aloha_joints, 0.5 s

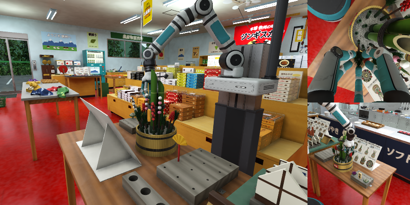R joints 35 29 109 18 48 -35, 497 -235 1003, 9 22 -97, 97 -23 3, 33, tips 0 -25 146, 24 -7 145, 14 20 146, -15 20 146, -24 -7 146. Torso joints 761. Base. Camera 1084 580 1190, -58 -78 -22, -80 59 2
[0.613, 0.502, 1.895, 0.321, 0.829, -0.616, 0.21, 0.000, -0.025, 0.146, 0.024, -0.007, 0.145, 0.014, 0.020, 0.146, -0.015, 0.020, 0.146, -0.024, -0.007, 0.146, 0.761, 0.000, 0.000, 0.000]

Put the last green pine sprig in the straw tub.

[0.607, 0.524, 1.900, 0.330, 0.802, -0.623, 0.12, 0.000, 0.000, 0.131, -0.008, 0.004, 0.124, -0.008, -0.009, 0.121, 0.005, -0.008, 0.124, 0.010, 0.002, 0.123, 0.761, 0.000, 0.000, 0.000]
